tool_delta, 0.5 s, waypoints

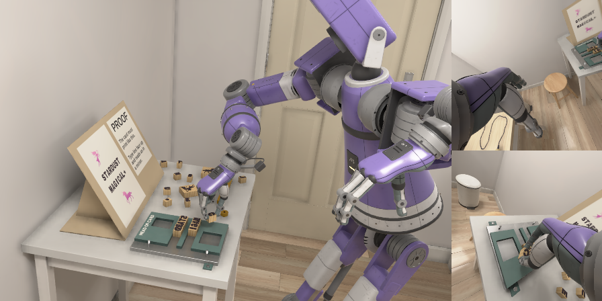R 13 668 1068, 1 100 -1, -86 1 -51, 9, tips 15 29 124, 15 63 126, 7 44 63, -10 42 56. L 282 384 658, 0 100 0, 99 0 15, 96, tips 15 12 123, 21 -106 124, 4 -106 125, -13 -107 122. Base. Camera 747, 3 40 91, 100 -8 0

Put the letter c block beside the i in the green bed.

R509569510499499578491t501513496i502487496m500500500r500499501 L500500500500500500500i500500500m500500500
